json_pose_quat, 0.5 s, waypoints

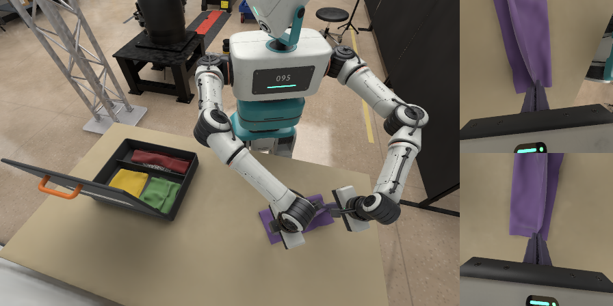R 542 -68 50, -15 -3 -99, 97 20 -15, 2. L 478 138 41, -40 -8 -91, -90 -19 40, 2. Base. Camera 746 -230 780, -61 4 -79, 10 99 -2
{"right": {"position": [0.542, -0.068, 0.050], "rotation": [0.050, -0.631, -0.772, 0.059], "gripper": 0.002}, "left": {"position": [0.478, 0.138, 0.041], "rotation": [0.158, 0.760, -0.617, -0.133], "gripper": 0.002}, "base": [0.000, 0.000, 0.000]}

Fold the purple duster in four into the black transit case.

{"right": {"position": [0.555, -0.065, 0.025], "rotation": [0.051, -0.627, -0.774, 0.069], "gripper": 0.004}, "left": {"position": [0.485, 0.140, 0.025], "rotation": [0.182, 0.754, -0.613, -0.152], "gripper": 0.000}}
